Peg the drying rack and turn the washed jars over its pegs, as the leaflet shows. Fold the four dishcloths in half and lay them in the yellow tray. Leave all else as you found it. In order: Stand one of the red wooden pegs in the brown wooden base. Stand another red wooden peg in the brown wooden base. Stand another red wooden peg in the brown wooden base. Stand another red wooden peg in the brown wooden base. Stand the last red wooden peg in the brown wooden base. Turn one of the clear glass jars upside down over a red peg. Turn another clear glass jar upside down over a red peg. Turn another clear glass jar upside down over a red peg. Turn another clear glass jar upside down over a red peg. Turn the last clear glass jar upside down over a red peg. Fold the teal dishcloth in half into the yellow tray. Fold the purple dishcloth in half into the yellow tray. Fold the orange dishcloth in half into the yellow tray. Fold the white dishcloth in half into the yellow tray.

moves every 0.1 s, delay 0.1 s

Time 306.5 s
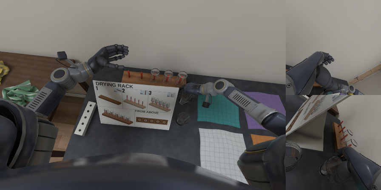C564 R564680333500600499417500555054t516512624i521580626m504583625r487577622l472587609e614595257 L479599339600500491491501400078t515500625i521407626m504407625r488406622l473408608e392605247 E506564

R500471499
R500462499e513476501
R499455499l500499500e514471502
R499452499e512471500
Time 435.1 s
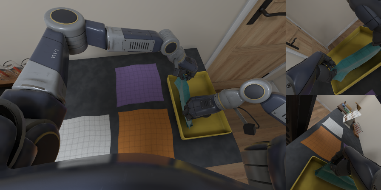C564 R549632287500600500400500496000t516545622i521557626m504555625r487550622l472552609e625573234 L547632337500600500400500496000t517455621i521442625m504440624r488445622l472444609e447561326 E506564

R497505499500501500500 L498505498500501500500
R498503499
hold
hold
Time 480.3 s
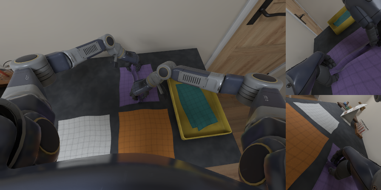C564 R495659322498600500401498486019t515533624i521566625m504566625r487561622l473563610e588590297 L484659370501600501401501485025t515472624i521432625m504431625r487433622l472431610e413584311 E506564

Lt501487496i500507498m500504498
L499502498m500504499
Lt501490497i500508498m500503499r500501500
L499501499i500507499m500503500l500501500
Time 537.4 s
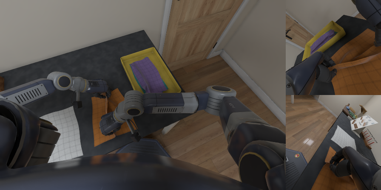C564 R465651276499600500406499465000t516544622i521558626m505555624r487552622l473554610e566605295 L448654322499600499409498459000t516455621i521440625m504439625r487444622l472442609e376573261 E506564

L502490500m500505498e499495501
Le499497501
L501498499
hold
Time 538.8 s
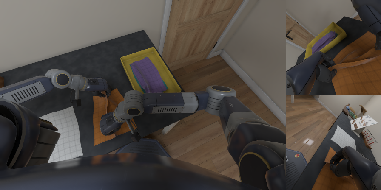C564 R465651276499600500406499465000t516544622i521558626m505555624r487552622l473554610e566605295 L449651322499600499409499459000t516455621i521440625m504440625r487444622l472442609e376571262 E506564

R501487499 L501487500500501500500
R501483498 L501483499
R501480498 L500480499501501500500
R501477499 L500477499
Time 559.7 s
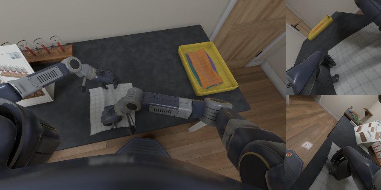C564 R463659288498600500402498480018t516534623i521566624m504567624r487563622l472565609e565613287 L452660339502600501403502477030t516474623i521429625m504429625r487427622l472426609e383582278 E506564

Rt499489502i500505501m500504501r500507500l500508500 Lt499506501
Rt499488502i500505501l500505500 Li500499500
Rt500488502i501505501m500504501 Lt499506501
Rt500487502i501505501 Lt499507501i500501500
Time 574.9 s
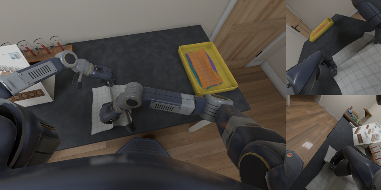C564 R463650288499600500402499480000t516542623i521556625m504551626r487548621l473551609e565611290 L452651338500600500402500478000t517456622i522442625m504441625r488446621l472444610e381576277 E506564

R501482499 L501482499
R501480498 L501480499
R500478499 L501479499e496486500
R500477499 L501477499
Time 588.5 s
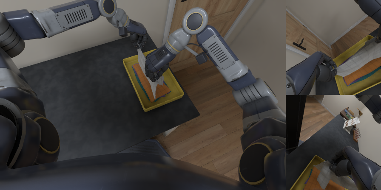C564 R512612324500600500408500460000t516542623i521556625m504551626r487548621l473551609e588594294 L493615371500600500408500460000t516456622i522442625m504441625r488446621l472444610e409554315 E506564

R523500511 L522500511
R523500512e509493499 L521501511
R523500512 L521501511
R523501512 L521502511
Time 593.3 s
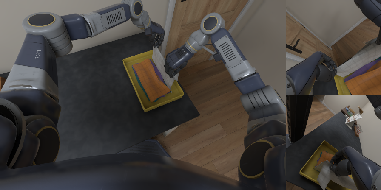C564 R534627337500600500408500460000t516542623i521556625m504551626r487548621l473551609e594596288 L515627385500600500408500460000t516456622i522442625m504441625r488446621l472444610e434562324 E506564

R488511495e496503501 L499502499
R489510494e497502501 L498503498
R490510495500500500500 L498504497
R491509495 L497504497
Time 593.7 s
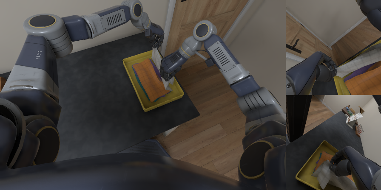C564 R529631336500600500408500460000t516542623i521556625m504551626r487548621l473551609e592598288 L515628385500600500408500460000t516456622i522442625m504441625r488446621l472444610e434563324 E506564

R492508496 L496505497
R493508496 L496505497
R494507497 L497504497
R495505497 L497503498
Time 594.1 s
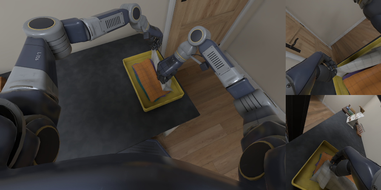C564 R525636334500600500408500460000t516542623i521556625m504551626r487548621l473551609e590600287 L513631384500600500408500460000t516456622i522442625m504441625r488446621l472444610e433565324 E506564

R496504497 L498502498
L499500498
hold
L499499499
hold
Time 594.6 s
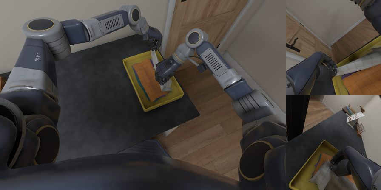C564 R524637334500600500408500460000t516542623i521556625m504551626r487548621l473551609e590601287 L512632384500600500408500460000t516456622i522442625m504441625r488446621l472444610e432565323 E506564

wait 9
R499500499 L498500498
R498502498 L496502498
R497503497 L494503497
R496503497 L493504496
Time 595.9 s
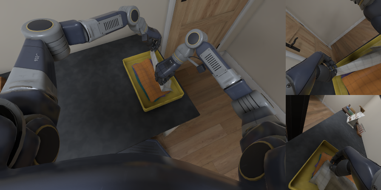C564 R524638334500600500408500460000t516542623i521556625m504551626r487548621l473551609e589601287 L511632383500600500408500460000t516456622i522442625m504441625r488446621l472444610e431566323 E506564

R495504496 L492505495
R495505496 L491506495e495502499
R495505497 L491506496e494500498
R495505497 L491506496e494502498
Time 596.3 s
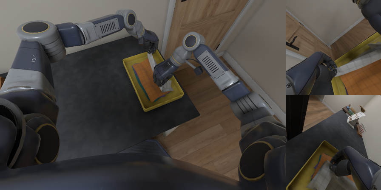C564 R522640333500600500408500460000t516542623i521556625m504551626r487548621l473551609e589602286 L508635382500600500408500460000t516456622i522442625m504441625r488446621l472444610e428567322 E506564

R495505496 L491506496e494505497
R495505496 L492506495
R495506496 L491506495
R495506496 L491506496
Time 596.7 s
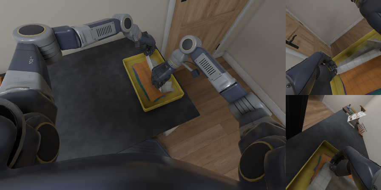C564 R520643332500600500408500460000t516542623i521556625m504551626r487548621l473551609e588604286 L504638380500600500408500460000t516456622i522442625m504441625r488446621l472444610e424568321 E506564

R496505497 L492506496
R497504497 L493505496
R497503497 L495504497
R498502498 L496502498
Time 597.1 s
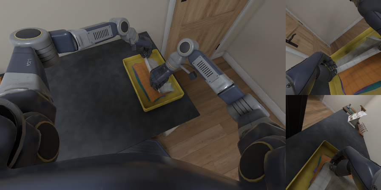C564 R518645331500600500408500460000t516542623i521556625m504551626r487548621l473551609e587605285 L501641379500600500408500460000t516456622i522442625m504441625r488446621l472444610e421570320 E506564

L497501498
hold
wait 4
L501499499
hold
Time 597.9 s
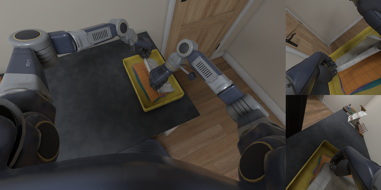C564 R517646331500600500408500460000t516542623i521556625m504551626r487548621l473551609e586605285 L500642379500600500408500460000t516456622i522442625m504441625r488446621l472444610e421570319 E506564

hold
hold
R499501498 L498500498
R498502498501500499500 L497502498501500499500
R498504498501500498500 L495504497501500497500
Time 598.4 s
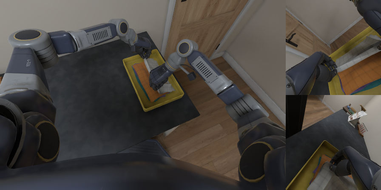C564 R517646330500600500408500460000t516542623i521556625m504551626r487548621l473551609e586605285 L500642378500600500408500460000t516456622i522442625m504441625r488446621l472444610e420570319 E506564

R498505497501500497500 L493505496501500497500
R497506497501500497500 L491506496502500497500
R497506497501499497500 L491507495502500496500
R497506498501500497500 L491507495502500496500
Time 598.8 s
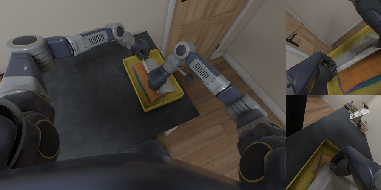C564 R516648330504600502408504460000t516542623i521556625m504551626r487548621l473551609e586606285 L497645377504600502408504460000t516456622i522442625m504441625r488446621l472444610e416574316 E506564

R498506498501500498500 L491507495502500496500
R498507497501500498500 L492507495502500496500e492511492
R498507498 L492507496501500496500
R498506498501500499500 L492507496501500497500
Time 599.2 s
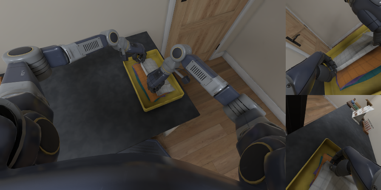C564 R516651330507600503409508460000t516542623i521556625m504551626r487548621l473551609e585606285 L494647376510599504409511460000t516456622i522442625m504441625r488446621l472444610e411579312 E506564

R498506498501500499500 L493506496502500497500
R499504498 L494504497
R500503499500500499500 L496503497501500498500
hold
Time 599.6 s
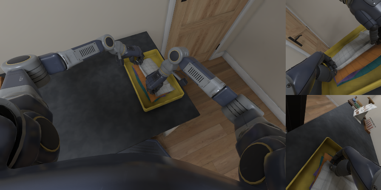C564 R515654329509599504409510460000t516542623i521556625m504551626r487548621l473551609e584607285 L491651375515599507410516461000t516456622i522442625m504441625r488446621l472444610e409584308 E506564

L500500499500500500500
hold
hold
Rt501515494i499493497m500494496r500501501l500501500 Lt501490496i498509497m500503499
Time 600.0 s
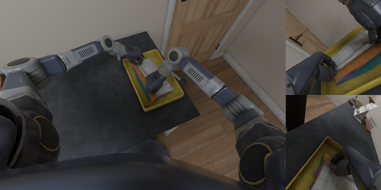C564 R515654329510599504409511460000t516542623i521556625m504551626r487548621l473551609e584607286 L490651374516598507410517461000t516456622i522442625m504441625r488446621l472444610e408585307 E506564

Rt500505498i500497499m500500498r500506501l499506500 Lt500498499i499504498m500501499r500497500l500497500
Rt500494500i500502500m500507499r500511500l499511500 Lt499508502i499499500m500499501r500494500l500494500
Rt500490501i500504501m501509500r500511500l500508500 Lt499511502i500497500m500498501r500493500l500493500
Rt499490501m500509500l500507500 Lt499511503
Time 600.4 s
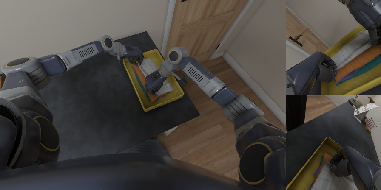C564 R515654329510599504409511460000t515541623i521557625m504554625r487554622l472556609e584607286 L490651374516599507410517461001t516458622i521442625m504441625r488443621l472441610e408585307 E506564

Rt500494501m500504500l501504500 Lt500506501
Rt500498500 Lt500502500
hold
Rt500498500i500503500m500502500r500503500l500502500 Lt500502500i500498500m500497500r500498500l500498500
R499499499l500502500 L500499498
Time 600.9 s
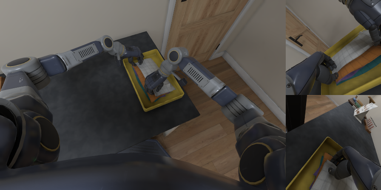C564 R515654329510599504409511460014t515532624i521561626m504561625r487561622l473564609e584607285 L490651374516599507410517461013t515468624i521439625m504439625r487439621l472436610e408585307 E506564

R499499498t500496500i500504499m500504500r500504500l500504500 L499499498t500504500i500495500m500495500r500496500l500496500
R499499498i500503500 L498498498m500497500
R498499498t500496500i500504500m500504500r500504500l500504500 L498498498t500504500i500496500m500497500r500496500l501496500
R497498498e501497503 L497498498m500498500
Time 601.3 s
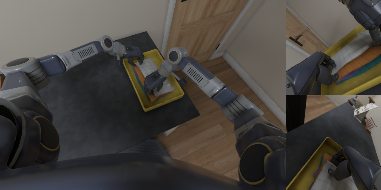C564 R514654329510599504409511460021t515529624i521565625m504565625r487565622l473567609e583607285 L490651374516599507410517461022t515471624i521435625m504435625r487435621l472433610e408585307 E506564

R497496498t500497500i500502500m500503500l500503500 L497497498t500502500i500498500m500498500r500497500l500498500
R497494497 L496495497
R495491496t500498500i500502500m500502500r500502500l500502500 L496492497t500502500i500498500m500498500r500498500l500498500
R494488496 L496490497
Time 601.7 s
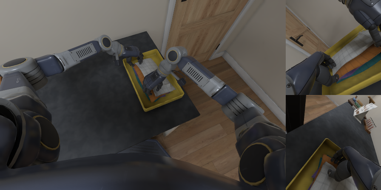C564 R513652328510599504409511460028t515525624i521568625m504568625r487568622l473571609e584606286 L488650373516599507410517461027t515474624i521432625m504432625r487431621l472430610e406584306 E506564

R494485496500500501500t500497500i500503500m500503500r500503500l500503500 L495487497t500504500i500497500m500497500r500497500l500497500
R494481496500500502500m500502500 L494483496499500501500e494485502
R494478496500500502500t500496500i500503500m500503500r500503500l500504500 L495479497499500503500t500504500i500496500m500496500r500497500l500496500
R494476496499500502500l500502500 L496477497499500504500r500498500
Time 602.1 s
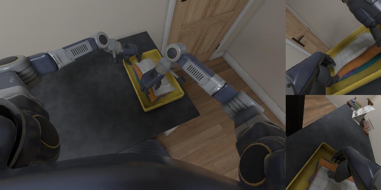C564 R510646327508600504409509460033t515523624i521571625m504571625r487571622l473574609e583605288 L486644372515599506410516461033t515477624i521429625m504429625r487428621l472427610e403580306 E506564

R494475497499500502500t500496500i500504500m500504500r500504500l500503500 L496477497498500504500t501504500i500496500m500496500r500496500l500496500
R495476497499500502500 L497479498498500504500i500498500r500497500
R496481497499500502500t500497500i500503500m500503500r500503500l500503500 L498482498498500504500t500503500i500498500m500497500r500497500l500497500
R497486497499500502500 L499487498
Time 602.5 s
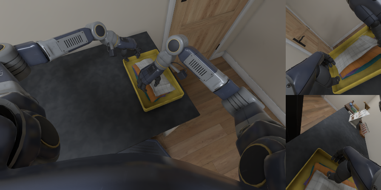C564 R507637326506600503409507460040t515519624i521574625m504574625r487575622l472577609e583602291 L484636372510599505409511460040t515481624i521425625m504425626r487425621l472423610e401571307 E506564

R499491498499500502500 L500492499499500502500m500499500e502490504
R500496499e502497502 L501496499
L501498499
hold
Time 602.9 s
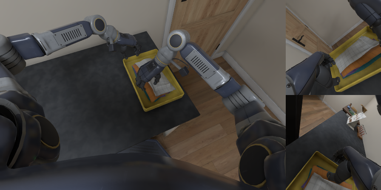C564 R506631325503600501408503460044t515517624i521576625m504576625r487577622l472579609e583601292 L483631371506600502409506460044t515483624i521424625m504423626r487423621l472421610e402566309 E506564

hold
hold
hold
R501500499
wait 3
R503494496500502500500t500497500i500503500m500503500r500503500l500503500 L498495496t500503500i500497500m500497500r500497500l500497500
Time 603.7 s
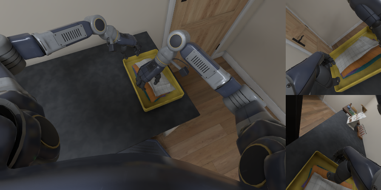C564 R506632326503600501408503460044t515517624i521576625m504576625r487577622l472579609e583601292 L483631371506600502409506460044t515483624i521424625m504423626r487423621l472421610e401566309 E506564

R506487493500504501500t500496500i500504500m500504500r500504500l500504500 L495489493500498501500t500504500i500496500m500496500r500496500l500496500
R510481490500505502500t500495500i500505500m500505500r500505500l500505500 L491483489499497502500t500505500i500495500m500495500r500495500l500496500
R515477487500506502500 L488479484499497503500
R520477485499508501500t501496500i500504500m500504500r500504500l500503500 L485478480499497503500t500504500i500496500m500496500r500496500l500496499
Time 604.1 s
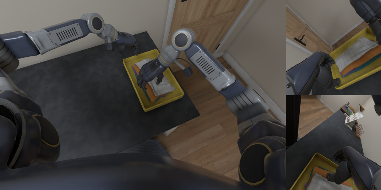C564 R508628324502600501407502464050t514514624i521579625m504580625r487580622l472582609e586601289 L482628369505600502409505458050t515486624i521421625m504420626r487420621l472418610e399562307 E506564

R523479485499509501500t501497500i500503500l500503500e508501492 L483479477498497503500i500497500e484476485
R520485487500512501500t500495500i500505500m500504500r500505500l501502500e516504482 L481482475498495502500t500505500i500495500m500496500r500496500l501498500e483475482
R516491490500516501500i500503500l500503500 L480485473499494501500t500503500i500497500l500497500
R516493490500517500500t500495500i500505500m500505500r500505500l500504499 L480488471500494501500t500505500i500495500m500495500r500495500l500496500
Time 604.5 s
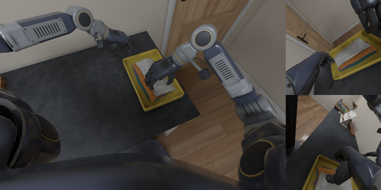C564 R518617317500600501402500479060t515509624i521585625m504585625r487585622l472587609e593603282 L473618359500600500412500452060t515491624i521416625m504415626r487415621l472413609e391551300 E506564

R517494489500516500500i500503500l500501500 L480491470500494500500i500497500m500497500r500497500l500499500
R520494489500516500500t500495500i500505500m500505500r500504499l500504499 L480493470499494500500t500505500i500495500m500495500r500495500l500496499e483487470
R523495488499517500500i500503500 L480494470499494500500e486484469
R524495487499517500500t500495500i500504500m500504500r500505500l500505498 L480494470500495500500t500505500i500495500m500495500r500495500l500495498
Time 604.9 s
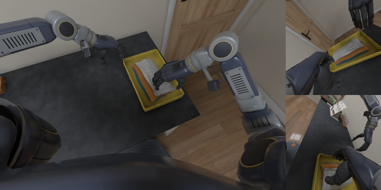C564 R525615314500600501400499505071t515504624i521590626m504590625r487590622l472591609e597607272 L464614347500600500417500444070t515496624i521410625m504410626r487410621l472410609e383545286 E506564

R524495487500517499500i500503500 L481494470500495500500
R524495487500516499500t500495500i500505500m500505500r501505500l500505498 L480494470499494500500t500505500i500496500m500496500r500496500l500496498
R524495487500516500500 L480494470499495501500t500504500i500497500m500496500r500496500e491489461
R525495487500517500500t500496500i500504500m500505500r500504500l500504498e501505471 L480494469500495501500t500505500i500496500m500495500r500495500l500496498e494490458
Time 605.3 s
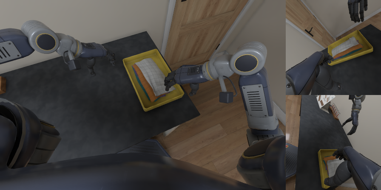C564 R536613308500600500405500531081t515499624i521595626m504594625r487596622l472595607e599611259 L455611334500600500422500437081t515501624i521405625m504405626r487405622l472404607e377540270 E506564

R525495488500517499500t500497500i500503500r500503500e506499472 L480494470500495500500i500496500e496494455
R522496488499515499500t500496500i500504500m500504500r500504500l500504498e510495473 L482494472500495500500t501504500i500496500m500496500r500496500l500497499
R520496489499513500500t500497500m500503500r500504500e510493475 L484495476500496500500t501504500i500496500m500496500r500496500l500498499
R515497492500510500500t500496499i500503499m501505500r500505500l499505497e505497481 L488496481499497500500t500504499i500497499m500496499r500496500l500497498
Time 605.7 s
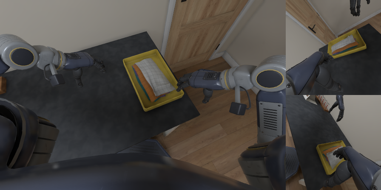C564 R547611303500600500416500554092t515494624i521601626m503600625r488600622l473598605e601613246 L446609321500600501428500431092t515507624i521399625m504400626r487399622l472400605e375537250 E506564

R511498494500507500500r500503500e501500488 L491497486499498500500e501508477
R506499497500504500500m500502500 L495499493t500501500l500498499e500510488
hold
Ri500501500
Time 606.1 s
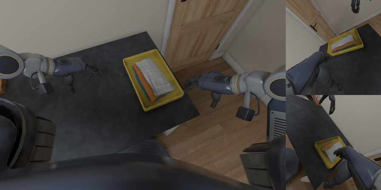C564 R551610301500600500422500563096t515490623i521603625m504604625r488605622l472600604e601612239 L442607315500600500430500429096t515511623i521397625m503396625r487396622l472397603e376539239 E506564

hold
L500499499
hold
hold
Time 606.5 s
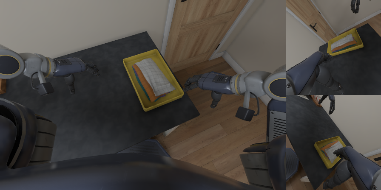C564 R552610301500600500423500563096t515490623i521605625m504604625r488605622l472600604e602612239 L442608315500600500430500429096t515510624i521396624m503396625r487396622l472397603e376539239 E506564

hold
hold
hold
hold
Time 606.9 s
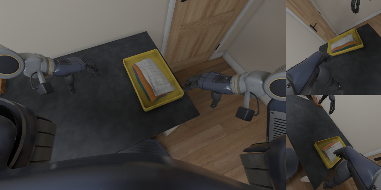C564 R552610301500600500423500563096t515490623i521604625m504604625r488605622l472600604e602612239 L442608315500600500430500429096t515510624i521396624m503396625r487396622l472397603e376539239 E506564

hold
hold
hold
hold
